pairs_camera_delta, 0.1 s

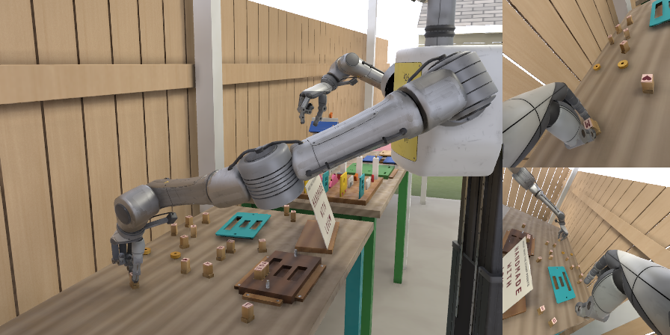R 206 -164 1695, -17 98 11, -87 -10 -49, 25, tips 14 22 134, 17 79 135, 7 47 80, -11 44 72. L -296 266 1201, 2 98 21, 53 17 -83, 7, tips 16 -32 134, 17 -65 136, 6 -47 80, -11 -44 71. Base. Camera 543, -1 -98 -21

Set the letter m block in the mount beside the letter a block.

R: position x=+0 y=+0 z=+0 grip=-1 thumb thumb_x=+1 thumb_y=+0 thumb_z=+0 index index_x=+0 index_y=+0 index_z=+0 middle middle_x=+0 middle_y=+1 middle_z=+0 ring ring_x=+0 ring_y=+0 ring_z=+0 | L: position x=+0 y=+0 z=+0 grip=-7 thumb thumb_x=+1 thumb_y=-13 thumb_z=-4 index index_x=+1 index_y=+9 index_z=-3 middle middle_x=+0 middle_y=+0 middle_z=-3 ring ring_x=+0 ring_y=+0 ring_z=-3 | base forward=+0 left=+0 turn_left=+0.0
